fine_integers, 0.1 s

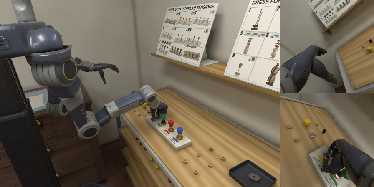R 522 -37 34, -1 8 -100, 86 50 3, 17, tips 17 24 107, 17 69 108, 6 44 66, -10 42 58, -22 40 52. L 399 351 201, 50 0 -87, -87 0 -50, 96, tips 15 12 123, 21 -106 124, 4 -106 125, -13 -107 122, -28 -104 102. Base. Camera 93 -819 589, 36 84 -41, 90 -43 -8
52247,-3720,3437,-15383,-26807,-942,1730,1723,2428,10708,1690,6908,10817,650,4409,6559,-983,4157,5769,-2172,4016,5239,39878,35139,20116,-19258,19327,-5197,9600,1504,1201,12308,2110,-10569,12422,401,-10624,12529,-1255,-10688,12155,-2815,-10439,10221,0,0,0

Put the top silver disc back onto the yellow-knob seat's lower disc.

52265,-3792,3476,-15383,-26807,-942,1806,1691,2392,10688,1676,6999,10811,650,4409,7159,-983,4057,6369,-2178,3926,5639,39882,35146,20108,-19251,19324,-5193,9600,1501,1199,12308,2112,-10567,12423,401,-10621,12530,-1257,-10690,12154,-2817,-10437,10222,2,0,0
